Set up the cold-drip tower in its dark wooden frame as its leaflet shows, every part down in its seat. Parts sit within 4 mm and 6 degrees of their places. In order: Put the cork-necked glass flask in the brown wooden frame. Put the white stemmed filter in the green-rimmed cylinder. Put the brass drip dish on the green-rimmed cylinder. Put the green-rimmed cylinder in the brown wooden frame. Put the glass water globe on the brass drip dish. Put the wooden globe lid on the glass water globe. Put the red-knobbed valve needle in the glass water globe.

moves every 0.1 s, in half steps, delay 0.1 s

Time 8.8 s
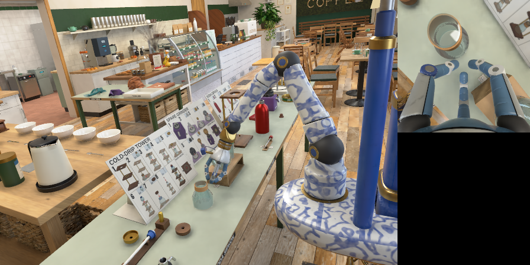C522 R498664525458589482507522597020t500482647i516509647m485509647e578548522

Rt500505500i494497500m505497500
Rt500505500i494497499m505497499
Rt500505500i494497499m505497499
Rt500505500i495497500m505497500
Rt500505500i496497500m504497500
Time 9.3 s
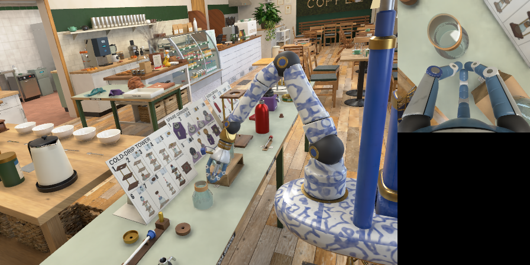C522 R498664525458589482507522597002t500490647i507504647m493504647e578548522

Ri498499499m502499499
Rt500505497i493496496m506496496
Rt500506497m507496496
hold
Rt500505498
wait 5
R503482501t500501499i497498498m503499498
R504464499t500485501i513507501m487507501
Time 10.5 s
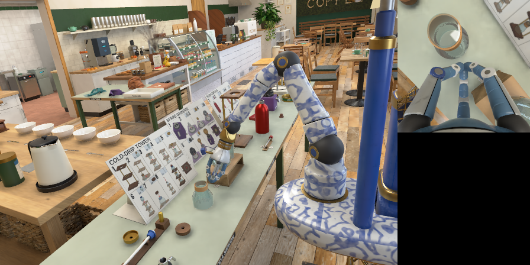C522 R498664525458589482507522597000t500492647i506504647m494504647e578548522

R503448491t500468501i528516501m472516501
R498442479t500466500i531518500m469518500
R492442467i526515499m474515499
R487450458t500487498
R485464464m493504499
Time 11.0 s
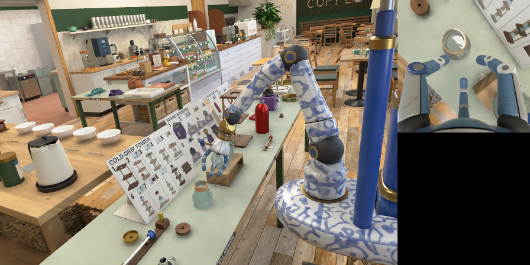C522 R498652521458589483507522597065t500459648i535520648m465520648e582542512

R488476475
R494488487t500498500
Rt500499500
hold
hold
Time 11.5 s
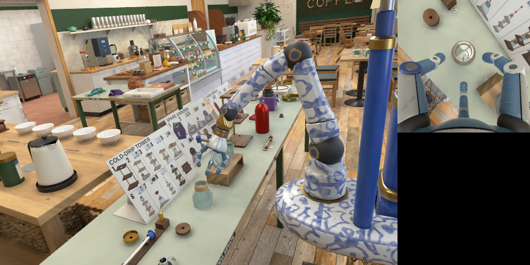C522 R495646515458589483507522597080t500452647i542524647m458524647e583539506

R494514499500498500500
R489530495
R482546495
R480556492497500499500
R480558492
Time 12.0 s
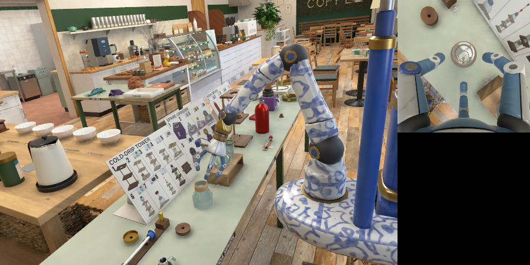C522 R493653514459589482506523597080t500452647i542524647m458524647e577543513

R483550492500500500500
R488538493
R492526496
R497514499
hold
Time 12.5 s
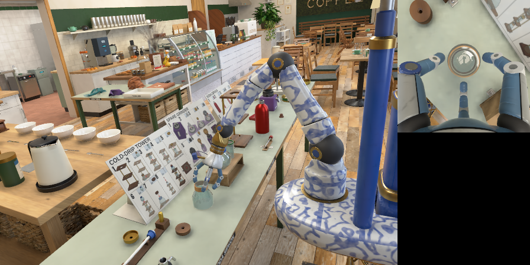C522 R489664513459589481506523597080t500452647i542524647m458524647e570548518

R500500500
Rt500503500i498499500m503499500
Rt500505500i496498500m504498500
Rt500505500i495498500m504498500
Rt500505500i495498500m504497500
Rt500505500i495497500m504497500
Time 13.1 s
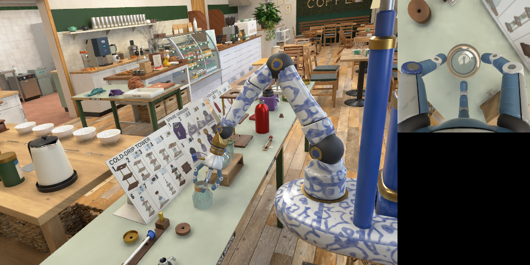C522 R489664513459589481506523597073t500456647i539522647m461522647e570548518

Rt500505500i495497500m505497500
Rt500505500i495497500m505497500
Rt500499500i498499500m505497500
Rt500499500i500499500m505497500
Rm505497500
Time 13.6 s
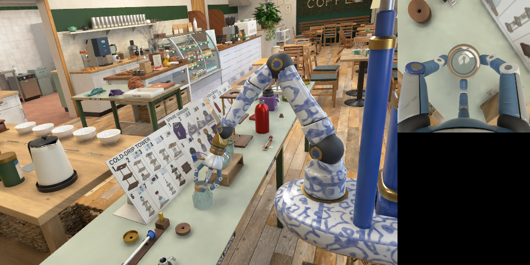C522 R489664513459589481506523597062t500460647i534520647m468518647e570548518

Ri500499499m505497500
Rm505497500
Rm505497500
Ri499500500m505497500
Rt500505499i493496499m506497498
Rt500507499i491495498m507496497
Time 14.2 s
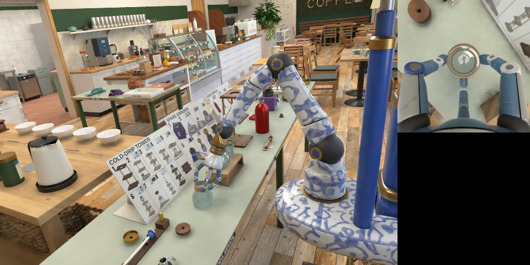C522 R489664513459589481506523597058t500459647i535520647m475514647e570548518

Rt500508499m507496497
Ri491495498
Rt500508498i491494497m506496497
Rt500509498i490492497m507496497
Rt500510498i489492497m508495497
R500496500t500511497i488491496m508495497
R500478500t500512497i487490496m509495497
R501456502t500512497i486489496m509495497
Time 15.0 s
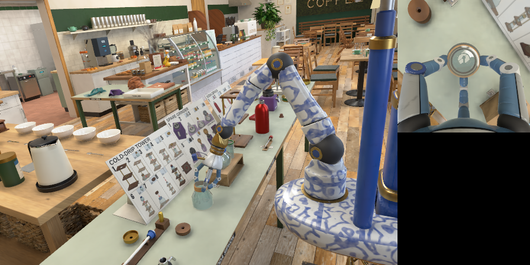C522 R489664513459589482506523597051t500461647i532520646m479512645e570548517

R513432513498502501500t500513497i486486495m506497498
R528416527498506501500t500514496i485485494m506497498
R540410541496510501500
R547410548496512501500i485483493e564468455
R548410554496514501500
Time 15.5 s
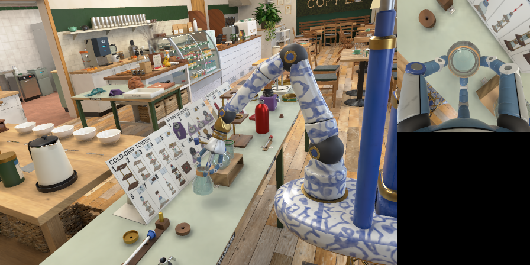C522 R495644519457589482511525596048t500462646i531521646m482510644e585538506

R550410556496514501500
R549412559496516501500i487483494
R550416563494518502500
R550420567494520502500
R554426572496522501500i487482494m505498498
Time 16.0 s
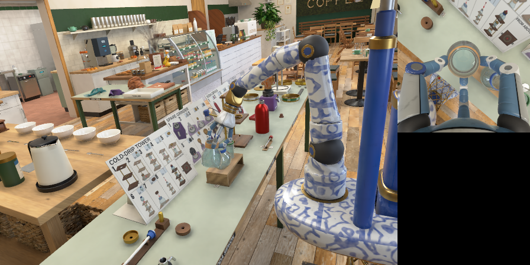C522 R507623533454588485523528593048t500462646i532520646m483510644e592534494

R558436579497524502500
R561448584497526502500
R563464590497526502500m503499499
R564480595497526502500
R565496596498526501500
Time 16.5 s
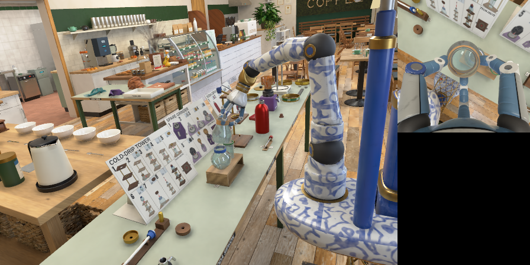C522 R524608556450586494544532584048t500462646i533519646m483510644e596534493

R565508596500524500500
R561520594501522502500i486482493m502499500
R559530595501520502500
R558536594503518501500e522520562
R557540592504516499500
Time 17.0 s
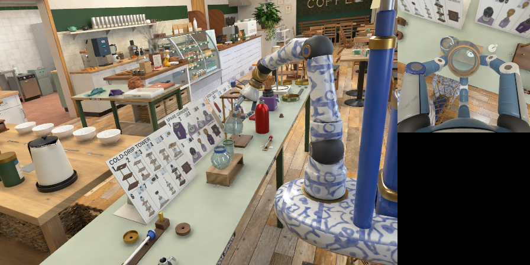C522 R540613581449586503559533573048t500462646i533519646m483510645e600537507

R554542591504514499500
R550546589503514498500
R549550590503514498500
R549550590504512499500
R549550590504510499500
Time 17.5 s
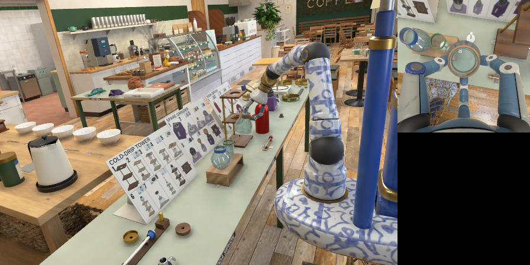C522 R553624602450586510568531567048t500462646i533519646m483510645e603544521

R549552590503510498500
R546554590503510498500
R544554591504510499500
R544554591504508499500t501514496i486483493m501499499e516570567
R543554589503506498500e515578565
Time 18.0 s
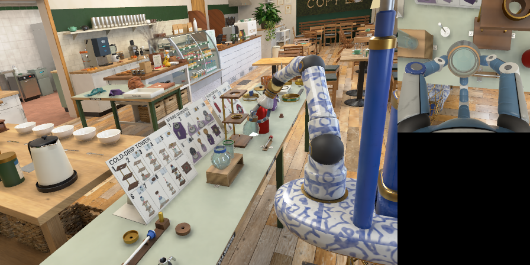C522 R565638626453587516573529561048t500462646i533519646m483510645e607558539

R541552586503506498500
R535548578504506499500
R527536559504506499500
R518524541
R506510520
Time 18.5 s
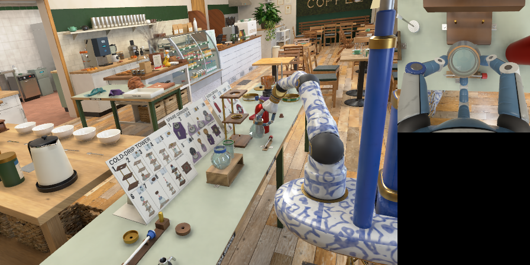C522 R576651646455587519577527558048t500462646i532519646m483510645e609579554

hold
R500498500502500499500
hold
R497500502502502499500
R486504504502504499500
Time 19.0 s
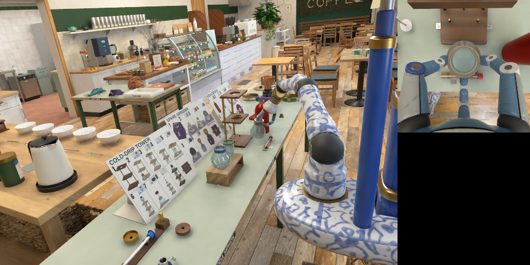C522 R577653649455587520577526558048t500462646i532519646m483510645e608583556

R472510509501504497500
R458518516499506496500
R447522521501508494500
R447520521501506494500
R455516518
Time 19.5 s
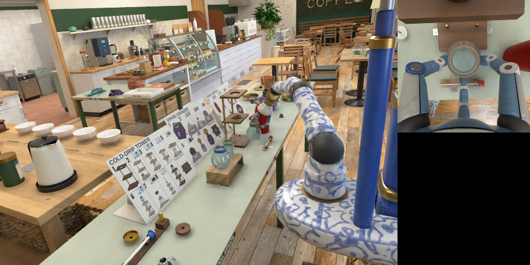C522 R567657653460589523581523554048t500462646i532519646m483510645e599589559

R466512518
R476506514
R486502507
R495500503
hold
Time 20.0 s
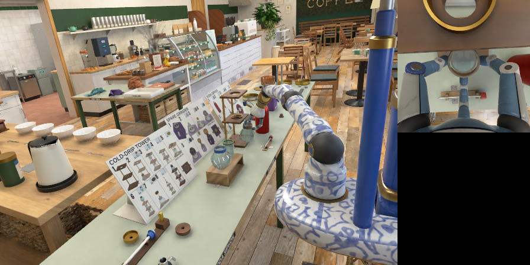C522 R561659656461589523582522553048t500462646i532519646m483510645e595597561

hold
hold
R500502500
R500508500
R499512498
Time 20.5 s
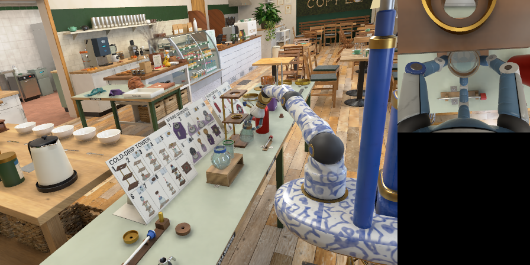C522 R561660656461589523582522553048t500462646i532519646m483510645e595597561

R499510498498500501500
R500498500500500500500
R500496500500500500500
hold
hold
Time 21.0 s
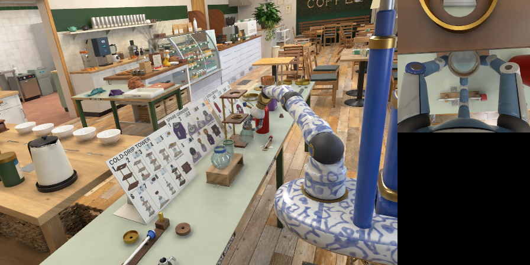C522 R560661656461589523582523553049t500462646i533520646m483511644e595597561

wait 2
R500500500t500510498i488490496m501499500
Rt500503499i497496499m500499500
Rt500499500i501500500m499500500
Rt500498500i502500500m499501500
Rt500498500i502500500m498502500
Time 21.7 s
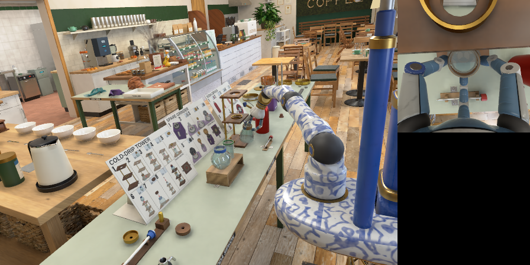C522 R560661656461589523582522553051t500461646i534521646m482510645e595597561

Rt500498500i502500500m497502500
Rt500494500i506502500m492505501
Rt500489500i510505500m481510501
Rt500490500m479512501
Rt500495500i505502500m483509501
